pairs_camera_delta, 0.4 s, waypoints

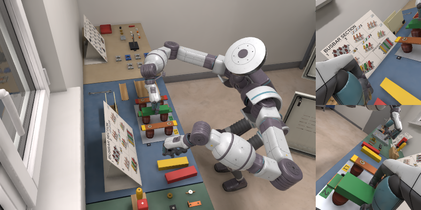R -17 27 1713, -2 76 65, 20 64 -74, 25, tips 22 27 153, 22 89 154, 9 56 78. L 76 259 1364, -2 75 66, 98 16 -15, 0, tips 30 -55 100, 26 -59 154, 8 -55 93. Base. Camera 1262, 2 -75 -66

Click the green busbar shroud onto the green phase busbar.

R: position x=-1 y=+10 z=+9 rotation rx=+0.0 ry=+0.0 rz=+0.0 grip=-15 thumb thumb_x=+2 thumb_y=+28 thumb_z=-7 index index_x=+4 index_y=-29 index_z=-8 middle middle_x=+0 middle_y=+0 middle_z=+0 | L: position x=-1 y=+1 z=+0 rotation rx=+0.0 ry=+0.0 rz=-0.1 thumb thumb_x=+1 thumb_y=+0 thumb_z=+0 index index_x=+0 index_y=+0 index_z=+0 middle middle_x=+0 middle_y=+0 middle_z=+0 | base forward=+0 left=+0 turn_left=+0.0
